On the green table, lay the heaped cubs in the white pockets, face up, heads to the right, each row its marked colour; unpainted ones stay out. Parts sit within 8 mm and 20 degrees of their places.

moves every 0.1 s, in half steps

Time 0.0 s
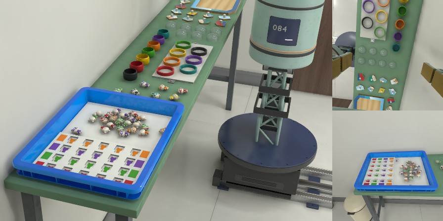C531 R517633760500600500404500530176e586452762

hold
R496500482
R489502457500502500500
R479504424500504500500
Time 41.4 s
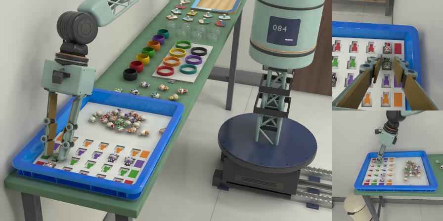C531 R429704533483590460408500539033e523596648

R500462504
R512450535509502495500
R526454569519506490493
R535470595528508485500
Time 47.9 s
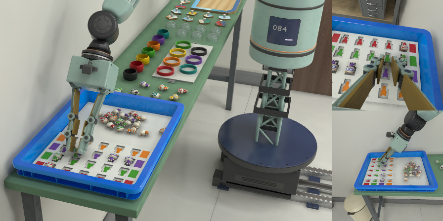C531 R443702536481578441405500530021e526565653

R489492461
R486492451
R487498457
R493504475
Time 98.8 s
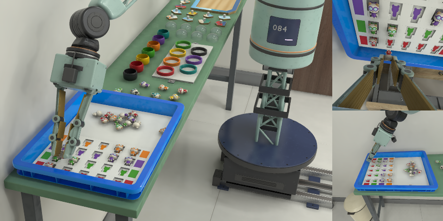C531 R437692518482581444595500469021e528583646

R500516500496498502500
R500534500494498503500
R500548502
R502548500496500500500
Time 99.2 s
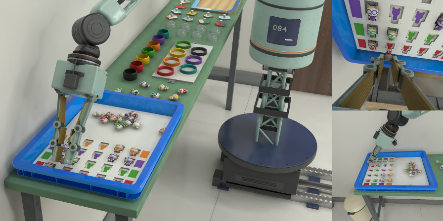C531 R437697518482580442596500470021e527585646

R500536500
R500524502
R500506504
R503500510
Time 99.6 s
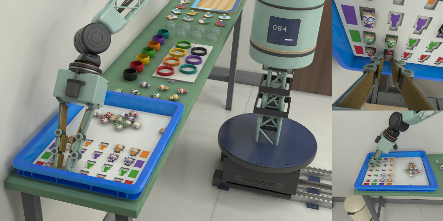C531 R437703518482579441595500470021e526587646

R503498510
R503494510
R504494514
R506494517
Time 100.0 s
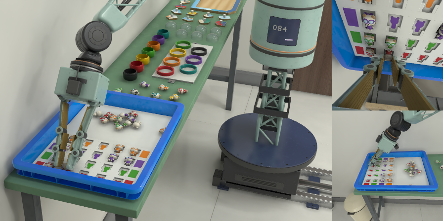C531 R438702520481578441595500470021e526584647

R507494521
R506498519
R506504519
R506506515
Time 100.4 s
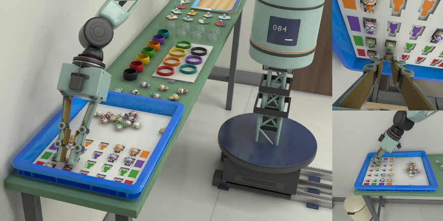C531 R439701523481578441595500470021e526578648

R502502502
R496494482
R489492461
R484492450
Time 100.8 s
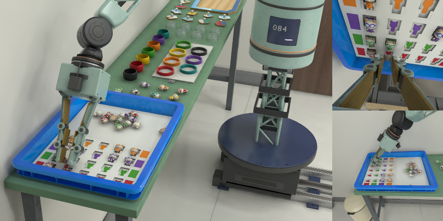C531 R438701522482579441595500470021e526581647

R487500457
R491502475
R497506494
R503516506
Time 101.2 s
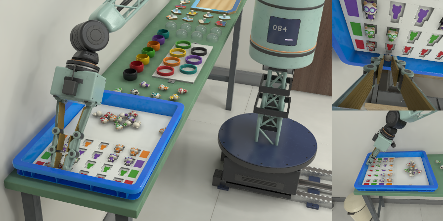C531 R436701515482579442595500470021e527591645

R503516512
R503512512
R503512512
R503510510
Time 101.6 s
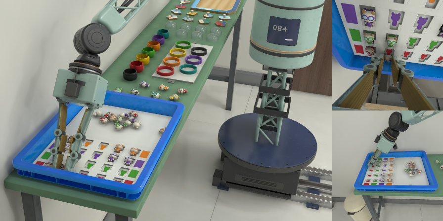C531 R437703517481578441595500470021e526588646

R503504506
hold
hold
R500500500500500500512
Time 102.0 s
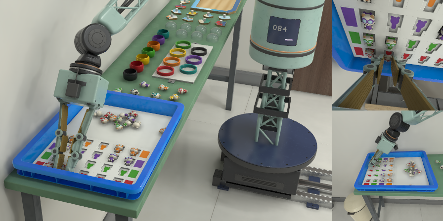C531 R437704518481579441595500470021e526587646

R500500500
hold
hold
R500498500
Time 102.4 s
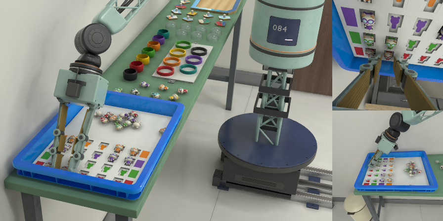C531 R437704518481579441595500470033e526587646

R500482500
R503462506502498500500
R520450532512496499500
R540456564522494497497
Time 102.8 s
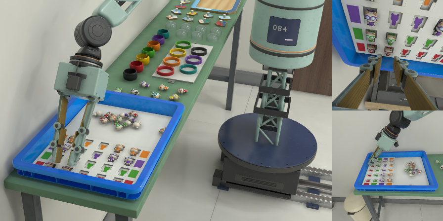C531 R438699519482579441596501471033e527580647

R556468586532492496500
R562482595538490494500
R562494595543486493500
R562498595547486490500
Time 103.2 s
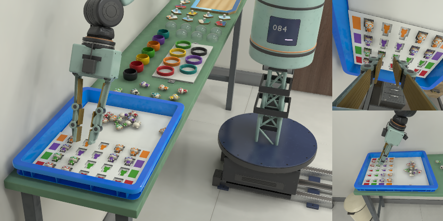C531 R450693539487591460598505479030e532560649

R561504594547486488500
R559512594547486488500
R557520594543486489500
R555528588537488490500
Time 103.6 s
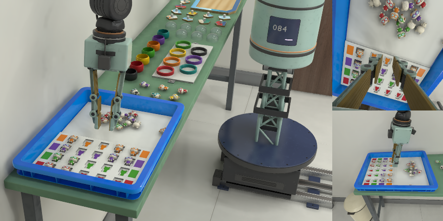C531 R461694556494598482599504488030e535554648

R544534569529492491500
R530530547521494493500
R517522522
hold
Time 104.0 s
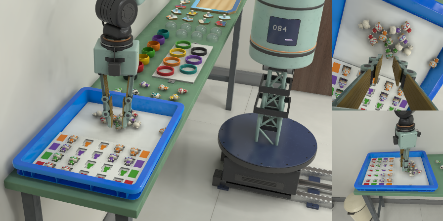C531 R469700569499600498600501494030e536555647

R502500500504500498500
hold
R500502500
R500502500
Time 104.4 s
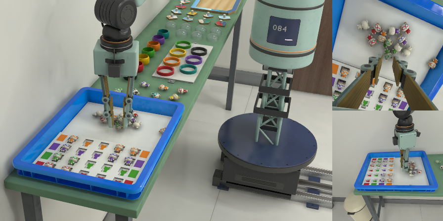C531 R469700569500600500600500494030e536557646

R500508500
R502516500
R502520500
R500516500
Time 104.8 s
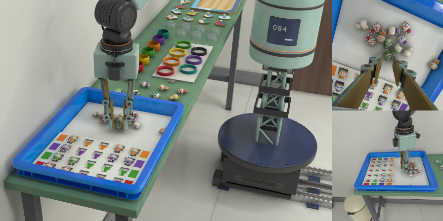C531 R469703569500600500600500494030e536559646

R500512500
R500512500
hold
R500504502500500500489
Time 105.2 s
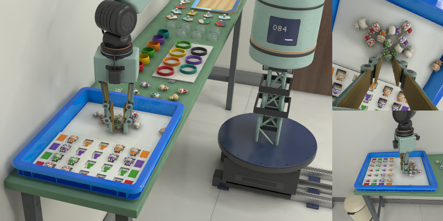C531 R469705569500600500600500494030e535560645

hold
hold
hold
R500498500
R500482500500500500497
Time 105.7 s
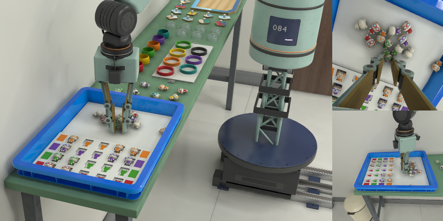C531 R469705569500600500600500494022e535560646

R500464498500496500497
R499456488500476500497
R497462476500452500500
R496484466502432500500
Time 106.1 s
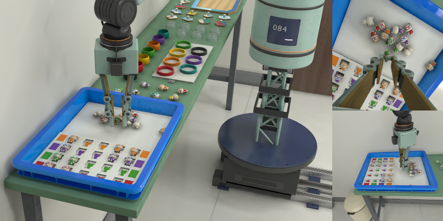C531 R469699568500600500600500506022e537557646

R496506466502428500500
R495532476500450500500
R497546492
R498540500
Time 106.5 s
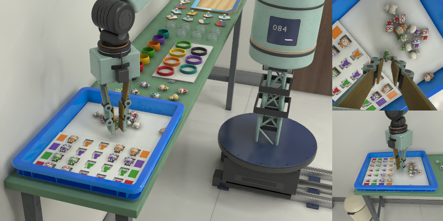C531 R469701562500600502589499545022e536566642

R500526500
R500508500
R500502500500500500510
R500502500500500500509
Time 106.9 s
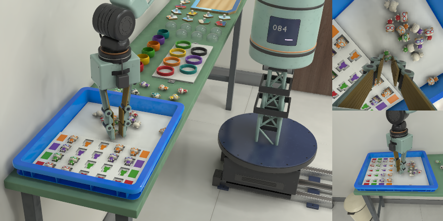C531 R468705562500600500589500545022e536567642

hold
hold
R500496500
R500478500
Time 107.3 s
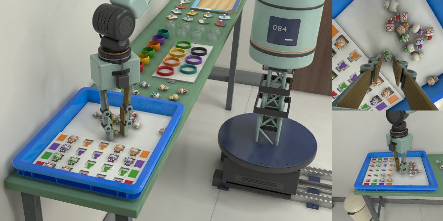C531 R468706562500600500589500545031e536567642

R498462502502494502500
R495464509511466511500
R493482513522440520500
R493498511524440519500
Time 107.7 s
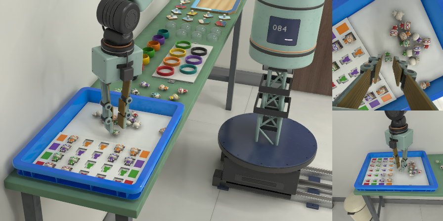C531 R467699564493600506578502563031e539563641

R493502509522454516500
R495504507513474509500
R500504502
hold
